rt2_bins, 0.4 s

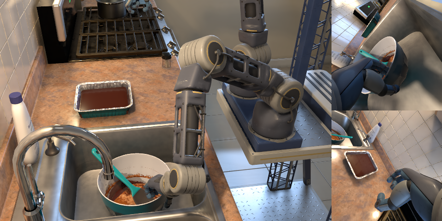R 622 -277 1208, 0 0 -100, 95 31 0, 23, tips 14 15 90, 14 64 91, 5 37 62, -8 33 55. L 623 353 855, 4 -8 -100, -51 85 -9, 41, tips 12 -12 105, 17 -66 105, 3 -66 106, -10 -66 102. Camera 711 1088 1654, -12 -83 -55, -99 14 0

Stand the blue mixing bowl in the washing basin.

0 128 128 128 128 128 128 183 128 128 128 128 128 128 128 128 128 128 128 128 126 128 171 128 128 128 124 128 128 128 128 128 128 128 127 128 128 127 128
